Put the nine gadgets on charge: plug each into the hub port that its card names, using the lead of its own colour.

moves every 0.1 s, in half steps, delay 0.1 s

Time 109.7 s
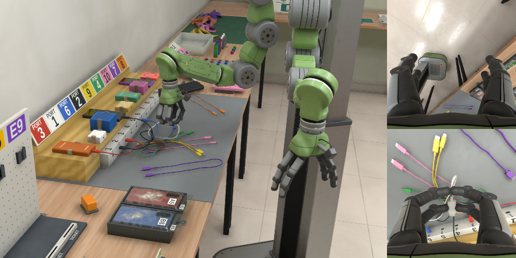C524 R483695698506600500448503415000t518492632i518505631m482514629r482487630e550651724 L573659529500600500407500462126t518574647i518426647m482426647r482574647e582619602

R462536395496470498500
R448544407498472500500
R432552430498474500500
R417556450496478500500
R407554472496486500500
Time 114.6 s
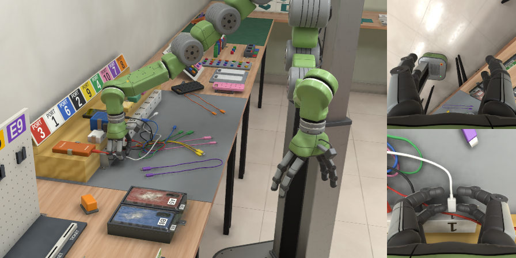C524 R438718672508600500479501402024t518479631i518519630m482519630r482482630e497621700 L572659529500600500407500462126t518574647i518426647m482426647r482574647e582618603

Rt500501500
Ri500499500
R504496504
R506486502m500501500
R512470500r500499501
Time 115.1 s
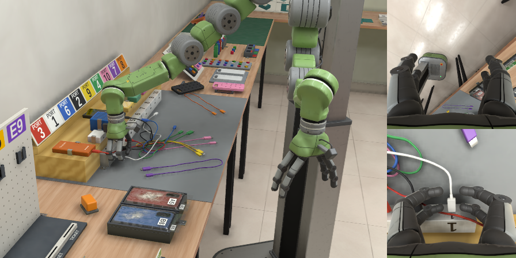C524 R438717672508600500479501402026t518479631i518521631m482523631r482476630e497622701 L573659529500600500407500462126t518574647i518426647m482426647r482574647e582618603

R524454497m500499500
R540446497r500502500
R560438503m500498500r500503499
R574436514t500502500i500497500m500497500r500503499
R573444542t500504500i500495500m500495500r500506500
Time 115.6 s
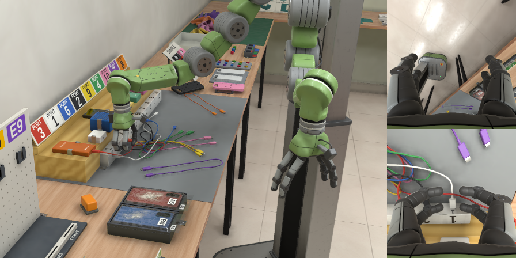C524 R445706671507600499479501402026t518479631i518521630m482523631r482477631e511635705 L573659529500600500407500462126t518574647i518426647m482426647r482574647e582618602

R564454571m500495500r500505500
R552464591500500500500t500503500i500495500m500495500r500505500
R544472599t500502500i500495500m500495500r500505500
R540480605t500503500i500495500m500495500r500505500
R537486607502500500500t500503500i500495500m500495500r500505500
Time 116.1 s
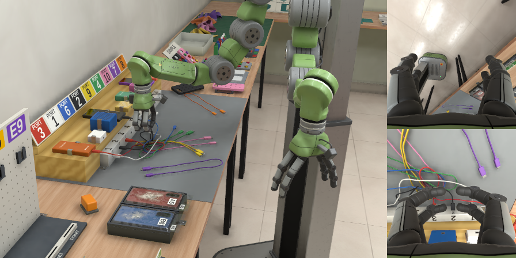C524 R461694688506600499479500402015t518484631i518515631m482516631r482483631e529645716 L573659529500600500407500462126t518574647i518426647m482426647r482574647e582618602

R533490609t500503500m500495500r500505500
R531492611502500500500t500504500
R529496611502500500500t500501500m500499500r500501500
R527500611t500503498i500494497m500494497r500506497
R523502613502500502500t500501500i500500501m500499500r500501500
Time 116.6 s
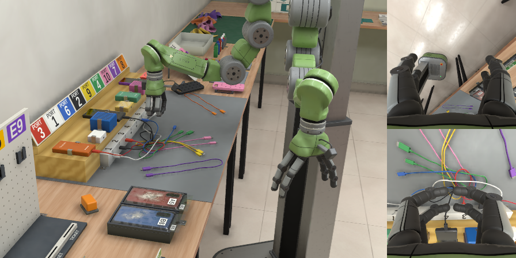C524 R470691718504600499479500402006t518488631i518510630m482510631r482489631e542647726 L573659529500600500407500462126t518574647i518426647m482426647r482574647e582618602

R521502614t500503499i500496498m500495498r500505498
R519504614502500502500t500501501i500503501m500502501r500498501
R515506614
R509510614502500502500
R503512614
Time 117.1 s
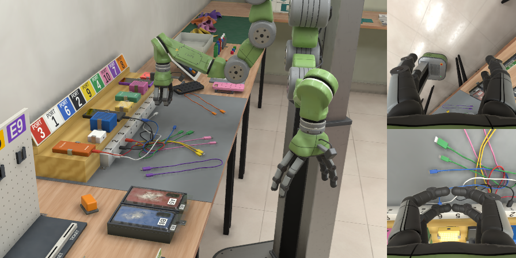C524 R474692744503600499478499402002t518490630i518509630m482508630r482491630e546647730 L573659529500600500407500462126t518574647i518426647m482426647r482574647e582618602

R493516612502500502500
R485522610
R474528607
R468534603502498502500
R466544591
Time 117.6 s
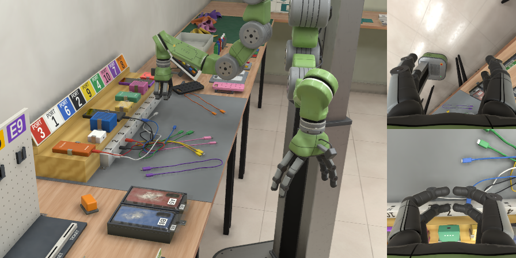C524 R471696772502600499478499402004t518490631i518510630m482509630r482490630e538646738 L573659529500600500407500462126t518574647i518426647m482426647r482574647e582618602

R472554577502500502500
R481556554
R489554534
R496544516
R500532506
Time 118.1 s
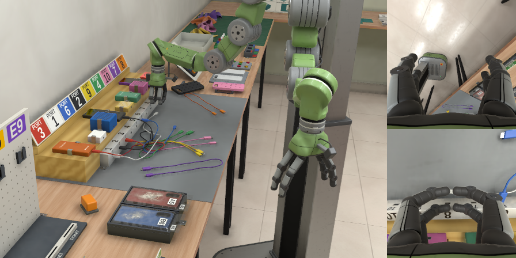C524 R465710789501600499479499402004t518490631i518510630m482509630r482490630e528644747 L572659529500600500407500462126t518574647i518426647m482426647r482574647e582618602

R500516500
R500506500
Re502490498
hold
hold
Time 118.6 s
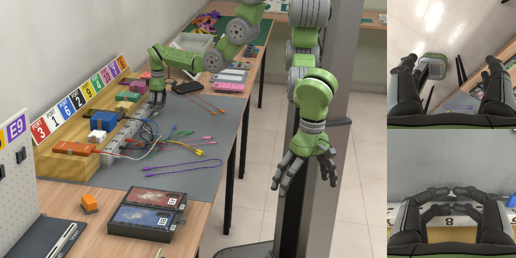C524 R464714790501600500479500402004t518490631i518510630m482509630r482490630e528643748 L573659529500600500407500462126t518574647i518426647m482426647r482574647e582618602

R502498500
R502502502
R500514508
R498528514
R498534512
R500532506
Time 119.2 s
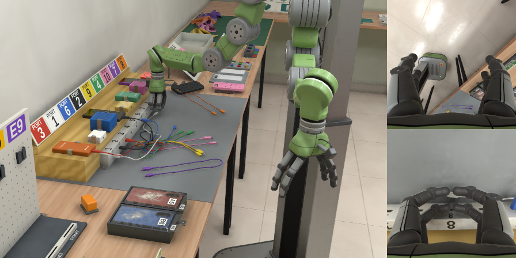C524 R464717791501600500479500402004t518490631i518510630m482509630r482490630e527643749 L573659529500600500407500462126t518574647i518426647m482426647r482574647e582618602

R502524502
R502514500
R506506500
R512504498
R524502493
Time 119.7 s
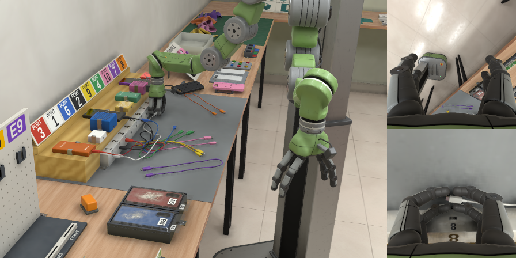C524 R464723792501600500479500402004t518490631i518510630m482509630r482490630e526643750 L573659529500600500407500462126t518574647i518426647m482426647r482574647e582618602

R534500491
R540498489
R540498489
R540500487
R538500489
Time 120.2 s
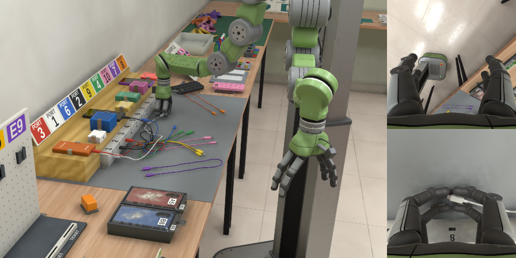C524 R472723790500600500479500402004t518490631i518510630m482509630r482490630e533646745 L573659529500600500407500462126t518574647i518426647m482426647r482574647e582618602

R530500491
R520498496
R508492500
R500484502
R498472502
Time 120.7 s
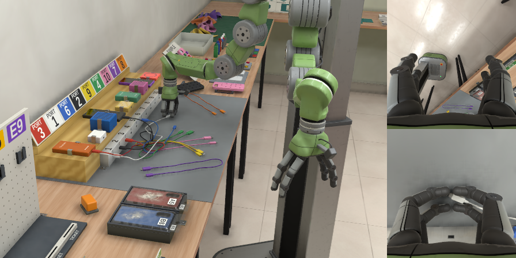C524 R478722788500600500479500402004t518490631i518510630m482509630r482490630e539648742 L573659529500600500407500462126t518574647i518426647m482426647r482574647e582618602

R500466500t500497500i500503500m500503500r500497500
R502470500500506500500t500491500i500508500m500509500r500492500
R502478498500514500500i500509500m500509500r500491500
R500482500500528500500
R500486500498540500500
